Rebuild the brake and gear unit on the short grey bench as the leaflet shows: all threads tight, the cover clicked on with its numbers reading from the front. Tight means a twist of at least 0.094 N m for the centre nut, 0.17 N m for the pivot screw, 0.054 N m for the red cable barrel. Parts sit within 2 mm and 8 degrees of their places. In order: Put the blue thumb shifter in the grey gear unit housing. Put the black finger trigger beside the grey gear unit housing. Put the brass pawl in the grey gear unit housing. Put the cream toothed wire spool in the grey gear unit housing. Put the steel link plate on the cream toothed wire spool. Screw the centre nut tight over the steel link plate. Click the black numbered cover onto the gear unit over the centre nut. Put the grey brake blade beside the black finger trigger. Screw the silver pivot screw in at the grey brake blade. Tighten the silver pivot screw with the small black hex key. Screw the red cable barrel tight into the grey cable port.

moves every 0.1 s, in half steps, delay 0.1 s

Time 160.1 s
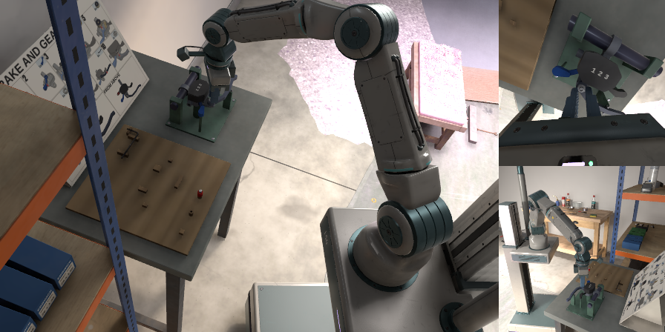C553 R505727471497600500479500598012e571628427

R500498497500428500500e519508516
R502496496500390500500
R503496498500376500500e532514526
R504496495500374500500
R503496500500374500500e528520527
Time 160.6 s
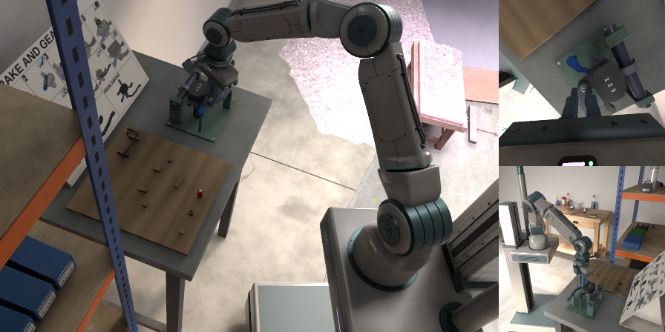C553 R505726470497600499425498566012e576630431

R501498502502374499500
R498502501502374499500e523528528
R499500498502374499500
R499500498500374500500e523530528
R499500498500374500500
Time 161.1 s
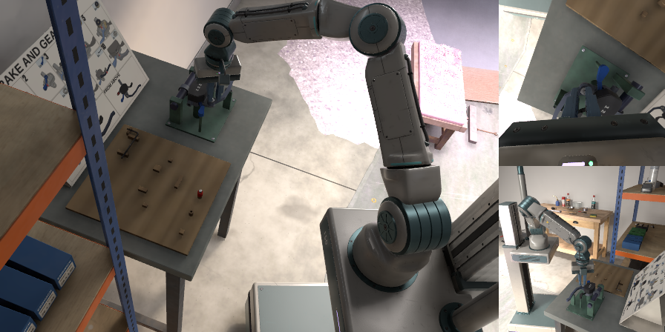C553 R505726470497600500407497464012e582635437

R500502500499374498500e519532526
R500500500502374499500
R500500500502374499500e517530522
R499500498502374499500
R499500498500376500500e511534522
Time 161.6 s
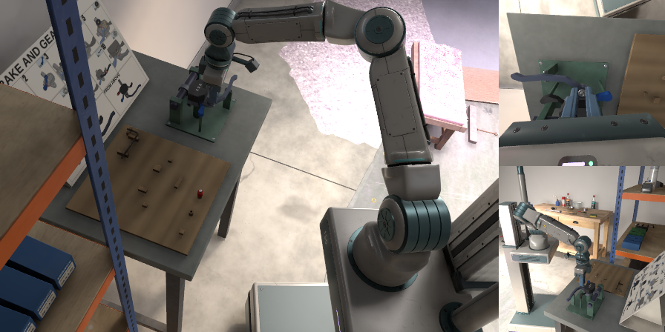C553 R506726470497600500489499401012e587642443

R499500498500374500500
R500500500502374499500e513532518
R500500500502374499500
R497500500502374499500e509532516
R497500500500374500500
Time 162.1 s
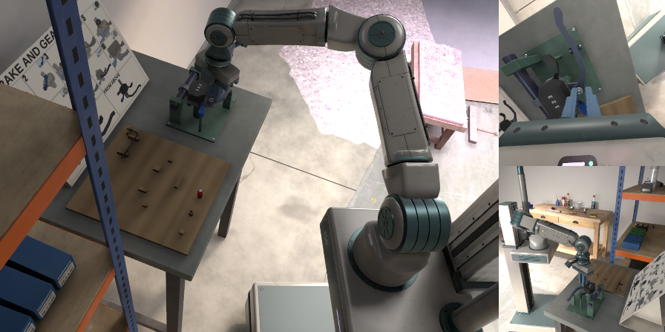C553 R505726470497600500583502444012e590650448

R496502501500374500500e502532513
R497506502502374499500
R496510501502374499500e501534512
R499510498502400499500e503528510
R499506498500448500500
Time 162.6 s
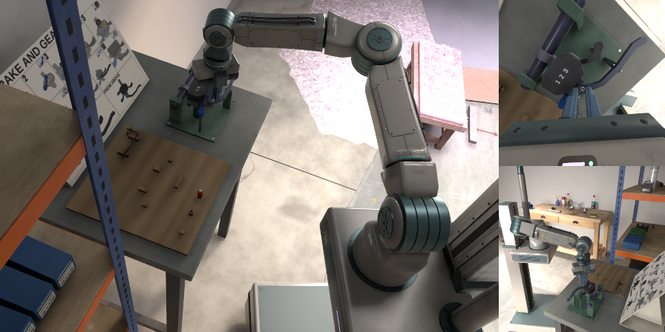C553 R505726471497600500588503548012e591657451

R500500500500484500500
R500500500
hold
R500500500500502500488
hold
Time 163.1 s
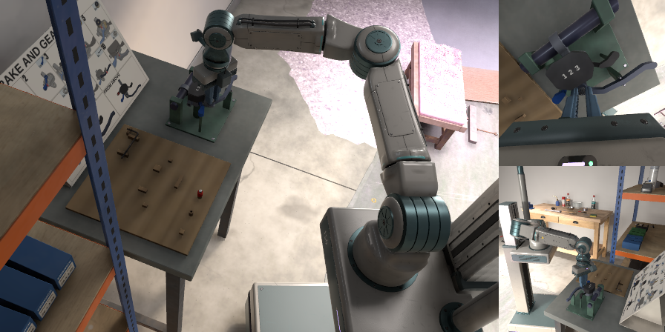C553 R505727471497600500574502567012e591660451

hold
hold
R500500500500508500500
R500500500500548500500
R500500500500592500500e497482492
R500502500500620500500
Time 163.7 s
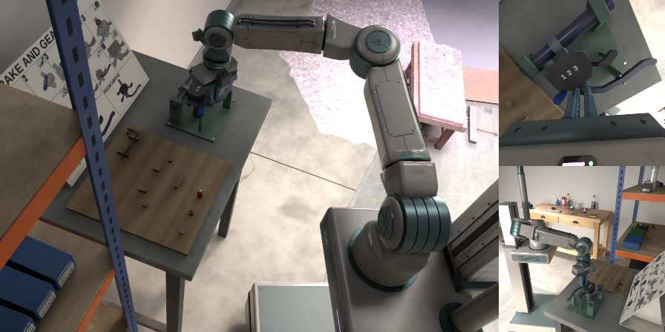C553 R505727471497600500582503558007e591659451

R500502500498626501500e496476491
R503502500498626501500
R503502500500626500500e494476489
R503502500500626500500
R506502501499626498500
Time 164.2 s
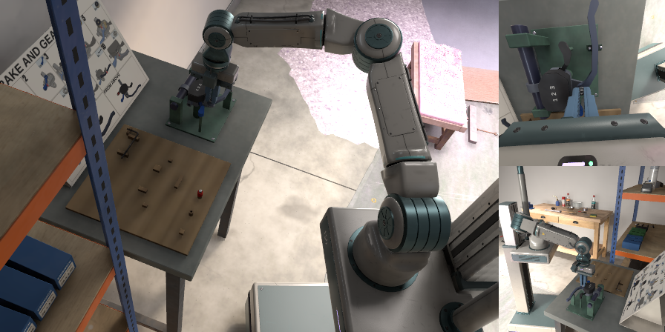C553 R504727470496600500590503457007e589652448

R506502501499626498500e491472484
R506502501499626498500
R507502500499626498500
R507502500499626498500e487472482
R507502500499626498500
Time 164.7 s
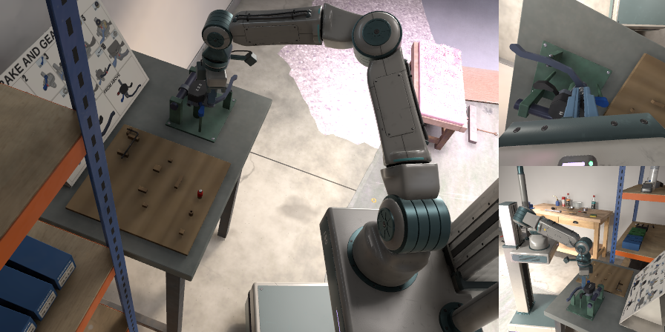C553 R504727471496600500504500400007e586645444

R509502498497626500500
R508502497497626500500e483474480
R508502497499626498500e483476480
R508502497498626497500e479478478
R508500497496626498500e478474474
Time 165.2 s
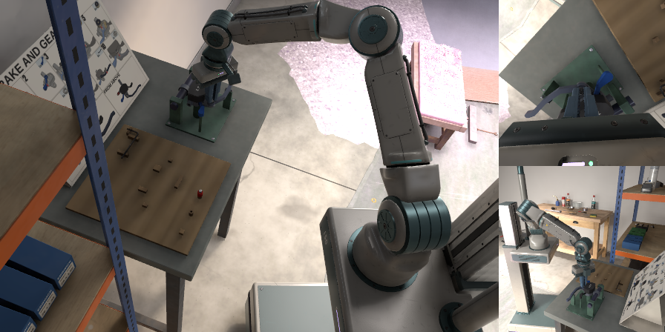C553 R504728471496600500413497451007e582638439

R508500497497626500500e478476474
R508500497499626498500e478476474
R506500498499626498500e476478475
R506500498497626500500
R506500498497626500500
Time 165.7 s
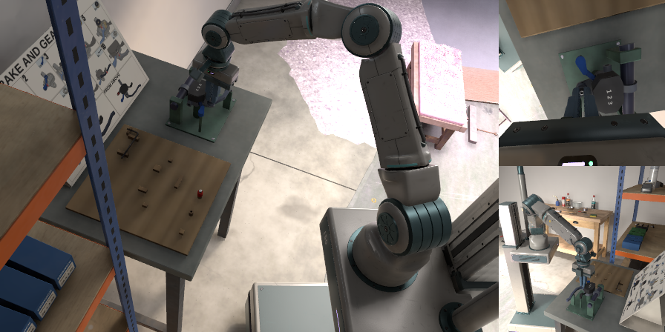C553 R504728471497600500416497554007e576632433

R504500499499618498500e475484474
R504500499499578498500
hold
R504500499500506500500
hold
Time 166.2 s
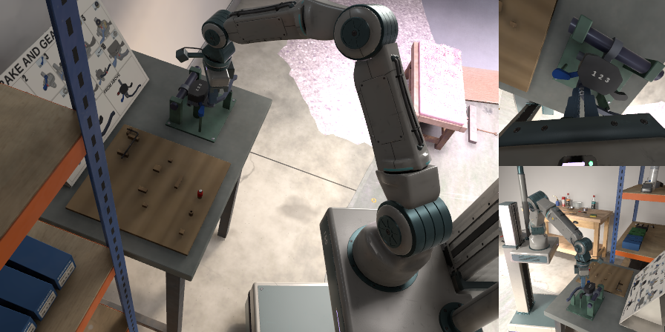C553 R504728471496600499479500598007e572629428

hold
R504500499500498497515
R504500499500498497505
hold
hold
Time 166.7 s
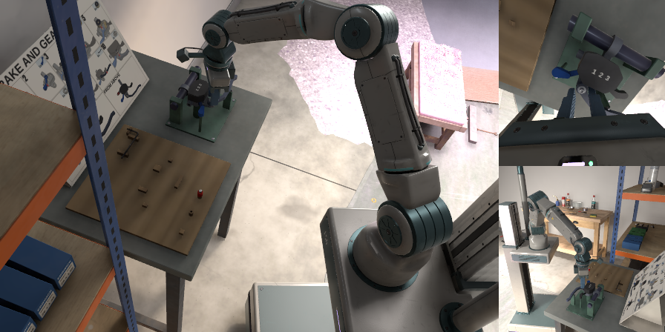C553 R505728471497600500479500598020e572629428

hold
hold
R500498500500474500500
R502494499500428500500
R504492499500390500500e530510523
R504492499500376500500e533514528
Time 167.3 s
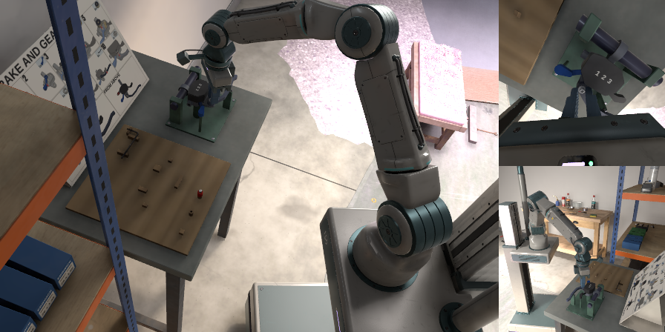C553 R505728471497600500459499591012e573629429

R503494498500374500500e530518527
R502496496502374499500
R500500497502374499500e525524526
R500502500502374499500
R501502502499374498500e523530528
